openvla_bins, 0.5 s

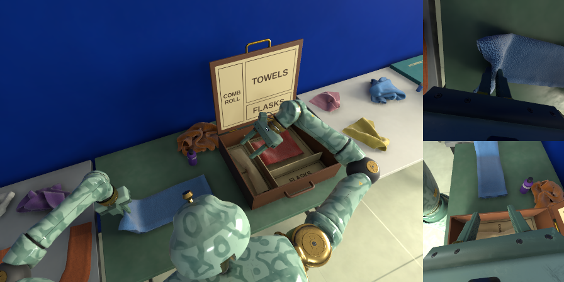R 139 28 913, -67 63 39, -43 -76 48, 58. L -321 262 900, 17 60 78, 91 -40 12, 10. Base. Camera 924, -5 -66 -75

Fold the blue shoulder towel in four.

128 128 128 128 128 128 135 137 121 125 128 128 128 13 128 128 128
